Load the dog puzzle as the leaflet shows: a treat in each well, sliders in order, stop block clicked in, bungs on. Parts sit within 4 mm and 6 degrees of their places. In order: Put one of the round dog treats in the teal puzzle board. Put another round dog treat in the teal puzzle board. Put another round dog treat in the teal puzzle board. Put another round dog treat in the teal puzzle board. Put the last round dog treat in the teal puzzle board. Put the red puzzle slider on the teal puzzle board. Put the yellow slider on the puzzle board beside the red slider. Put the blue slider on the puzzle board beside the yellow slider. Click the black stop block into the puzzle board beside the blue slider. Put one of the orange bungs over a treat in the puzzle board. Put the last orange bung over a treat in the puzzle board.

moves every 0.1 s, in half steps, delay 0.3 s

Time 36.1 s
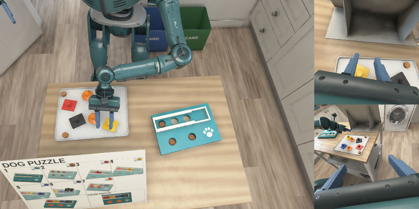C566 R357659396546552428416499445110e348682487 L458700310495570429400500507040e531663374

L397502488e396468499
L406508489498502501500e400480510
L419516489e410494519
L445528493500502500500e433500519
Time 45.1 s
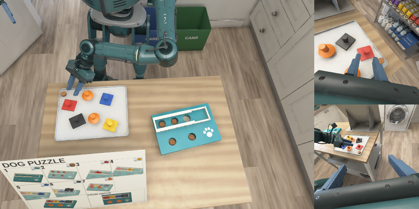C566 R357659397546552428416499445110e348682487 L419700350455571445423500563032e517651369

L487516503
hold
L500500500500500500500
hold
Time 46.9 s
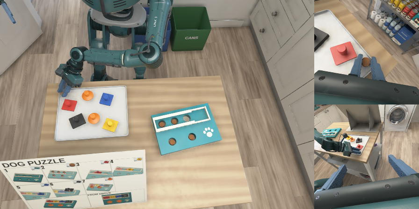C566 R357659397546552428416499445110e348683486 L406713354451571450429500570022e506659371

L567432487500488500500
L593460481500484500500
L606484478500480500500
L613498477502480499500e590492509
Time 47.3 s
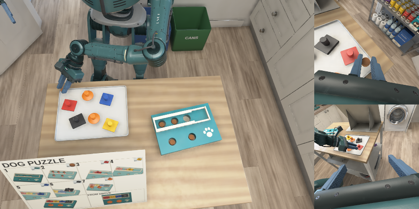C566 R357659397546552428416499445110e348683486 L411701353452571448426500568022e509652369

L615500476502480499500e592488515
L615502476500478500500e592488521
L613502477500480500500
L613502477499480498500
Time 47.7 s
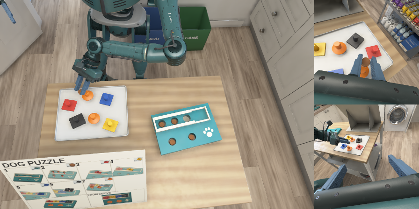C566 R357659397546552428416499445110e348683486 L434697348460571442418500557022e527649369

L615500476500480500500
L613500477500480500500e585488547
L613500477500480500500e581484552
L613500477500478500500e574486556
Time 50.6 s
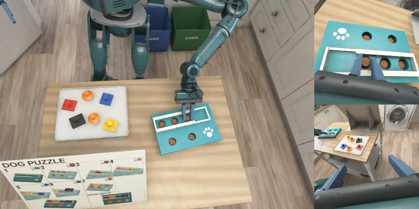C566 R357659396546552428416499445110e348683486 L549708325507571430401500490022e588641418

L500500500500500500515
hold
hold
L500500500500500500489
hold
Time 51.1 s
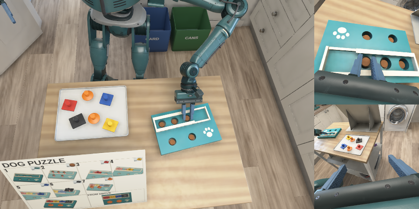C566 R357659397546552428416499445110e348683486 L549709325507571430401500490026e588641418

hold
hold
hold
hold
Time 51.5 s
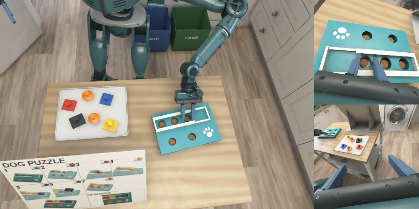C566 R357659397546552428416499445110e348683486 L549709325507571430401500490027e588641418

L491472502
L476448502500502500500
L441452507500508500500
L409474509500512500500
L392490510500512500500
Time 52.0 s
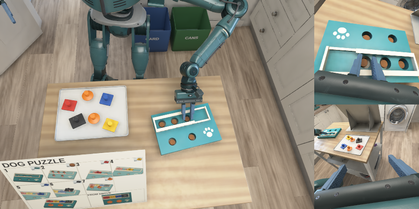C566 R357659396546552428416499445110e348683486 L548707325507571430401500490024e588640418

L390496510500512500516e469508437
L387500510500514500500e462508431
L390500510500514500500e457512432
L391500512500514500500e453512433
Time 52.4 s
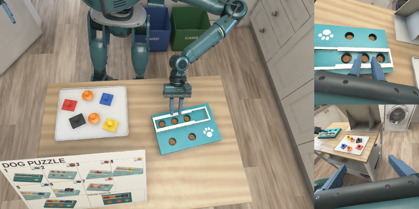C566 R357659396546552428416499445110e348683486 L531700327502571430400500497024e586641412

L388500511500514500500e446510431
L388500511500514500500
L391500512500512500500
L390500510500512500500
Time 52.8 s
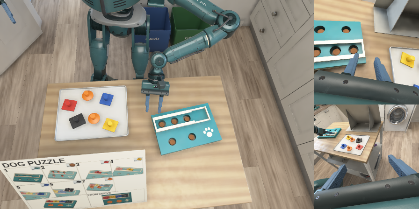C566 R357659396546552428416499445110e348683486 L507700330495571430400500507040e577643398

L390500510500514500500e422510442
L391500512500514500500e419508448
L391500512500514500500e417510455
L389500513500514500500e413510460
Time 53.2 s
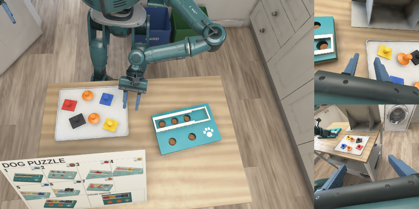C566 R357659396546552428416499445110e348682486 L483699332489571430401500516040e562647384

L388500511498514501500e410508465
L391500512498512501500e410508472
L389500513500512500500e407506478
L389500513500514500500
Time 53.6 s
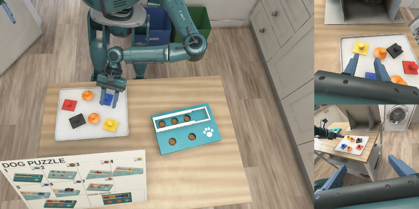C566 R357659396546552428416499445110e348682487 L459700335482571432404500527040e543648374

L391500512500514500500
L401504511500512500500
L412510510500512500500
L434516507
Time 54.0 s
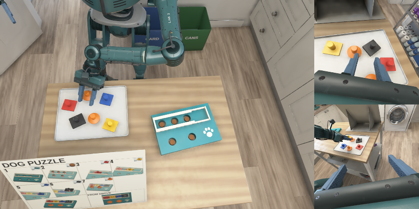C566 R357659397546552428416499445110e348683486 L435700337475571434407501535040e523650369

L463520505500506503500
L484514503
hold
L500500500500500500500
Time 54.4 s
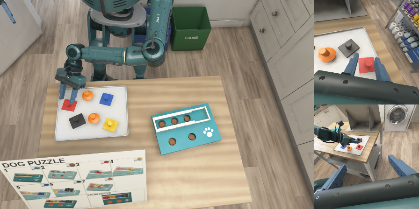C566 R357659397546552428416499445110e348682486 L416702339471571436409501542040e507652369

hold
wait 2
L502524499e498504501
L503544500
L501542502
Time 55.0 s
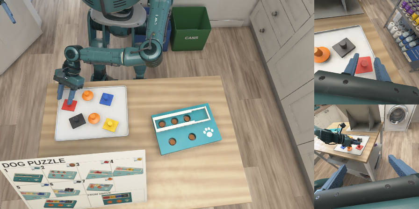C566 R357659396546552428416499445110e348683486 L414704340469571436410500544040e506654370

L500530500500500500460
L500516500
L500506500
hold
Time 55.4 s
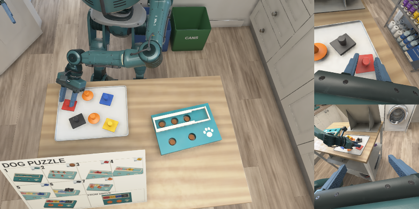C566 R357659396546552428416499445110e348682486 L415710340469571436410500544040e505656370

L500502500
hold
L502496499
L504470499
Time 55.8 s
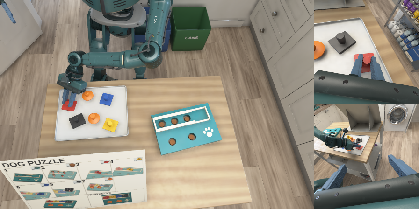C566 R357659397546552428416499445110e348682486 L415712340469571436410500544020e505658371

L514440499500498500500
L544430497500496500500
L579442495500494500500
L602468492500492500500e590474496
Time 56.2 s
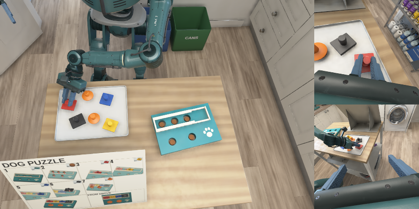C566 R357659396546552428416499445110e348683486 L415710340469571436410500544020e506656370

L612488492500492500500e598484506
L615498492500492500500e602490515
L616502491500490500500e603490522
L617502492500490500500e602488530
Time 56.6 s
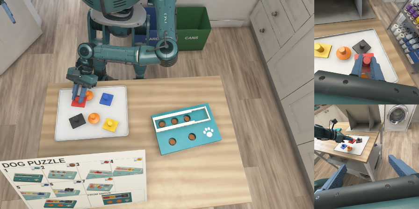C566 R357659396546552428416499445110e348682487 L433698338472570435408500540020e520650368

L616500493502490499500
L613500493502492499500
L613502490500492500500
L613502490499490498500e589484559
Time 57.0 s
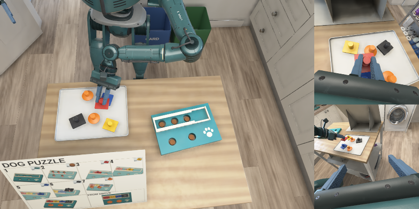C566 R357659396546552428416499445110e348683486 L458698337476570433406500533020e542648373

L617500492499490498500e586480567
L615498492500492500500e582480575
L613500493500492500500e572484578
L615500492500490500500
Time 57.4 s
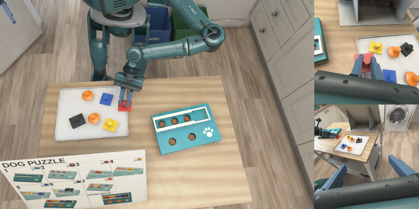C566 R357659396546552428416499445110e348682487 L482698335481571432404500527020e563645384

L615502492500490500500
L615500492500490500500
L616500493500490500500
L616500493500490500500
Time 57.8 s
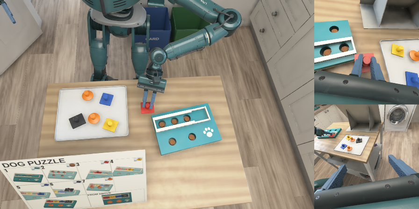C566 R357659397546552428416499445110e348682487 L507698333485570431402500521020e579642401

L613500493500492500500
L612500492500492500500
L612500492500492500500
L607504492499492498500
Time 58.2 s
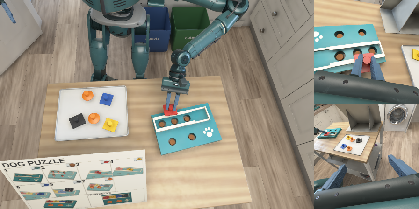C566 R357659397546552428416499445110e348682487 L532698331490571430401500514020e588639419

L596510494499492498500
L569518496500494500500
L542520497500496500500
L520514499
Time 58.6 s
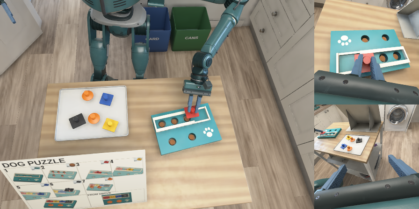C566 R357659397546552428416499445110e348682487 L555699330494570429400500508020e592637431

hold
hold
hold
L499504498513500503500
